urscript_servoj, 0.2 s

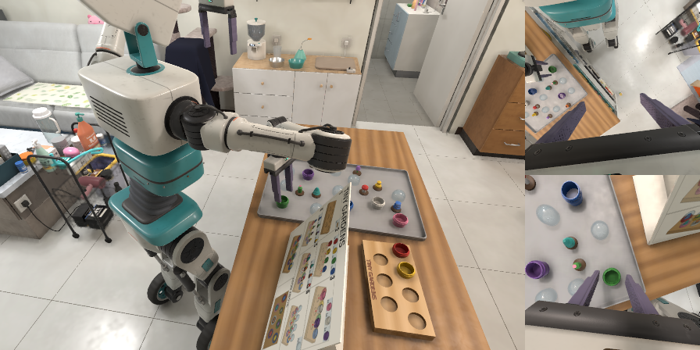R joints 96 74 -120 135 -109 79 153, 299 -324 67, 0 -14 -99, -100 -2 0, 61. L joints 143 16 -114 73 140 -101 51, 432 89 468, 0 0 -100, 0 100 0, 128. Torso joints 393. Base. Camera -345 -760 781, 60 50 -63, 64 -77 0
servoj([1.6836, 1.2845, -2.0888, 2.3573, -1.9084, 1.3867, 2.6706]) # right
rq_move(133) # right
servoj([2.5031, 0.2732, -1.9889, 1.2739, 2.4428, -1.7560, 0.8889]) # left
rq_move(0) # left
set_torso([0.393])
set_base([0.000, 0.000, 0.0000])

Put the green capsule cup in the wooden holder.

servoj([1.6724, 1.2649, -2.0892, 2.3540, -1.9150, 1.3799, 2.6900]) # right
set_base([0.000, 0.000, -0.0005])
